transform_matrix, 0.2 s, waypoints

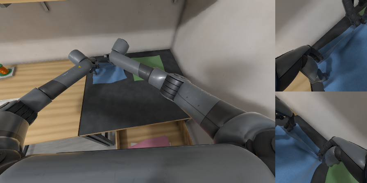R 711 95 861, -1 0 -100, 98 18 -1, 0, tips 15 46 121, 24 56 125, 6 60 122, -14 43 56. L 692 279 822, 0 0 -100, -100 -1 0, 50, tips 17 -14 123, 27 -80 125, 6 -80 124, -13 -40 67. Base. Head -3 57. Camera 120 -3 1389, 54 -3 -84, -5 -100 0
right matrix: -0.181 0.983 -0.012 0.711 0.983 0.181 -0.001 0.095 0.001 -0.012 -1.000 0.861; gripper: 0.000; thumb: 0.015 0.046 0.121; index: 0.024 0.056 0.125; middle: 0.006 0.060 0.122; ring: -0.014 0.043 0.056
left matrix: 0.014 -1.000 -0.003 0.692 -1.000 -0.014 0.001 0.279 -0.001 0.003 -1.000 0.822; gripper: 0.050; thumb: 0.017 -0.014 0.123; index: 0.027 -0.080 0.125; middle: 0.006 -0.080 0.124; ring: -0.013 -0.040 0.067
base: 0.000 0.000 0.000
head: -0.051 1.000

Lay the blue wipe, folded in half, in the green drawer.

right matrix: -0.181 0.983 -0.012 0.711 0.983 0.181 -0.001 0.095 0.001 -0.012 -1.000 0.860; thumb: 0.020 0.069 0.109; index: 0.023 0.038 0.117; middle: 0.006 0.054 0.120; ring: -0.013 0.043 0.056
left matrix: 0.014 -1.000 -0.002 0.692 -1.000 -0.014 0.001 0.279 -0.001 0.002 -1.000 0.819; index: 0.026 -0.080 0.125; ring: -0.013 -0.041 0.067
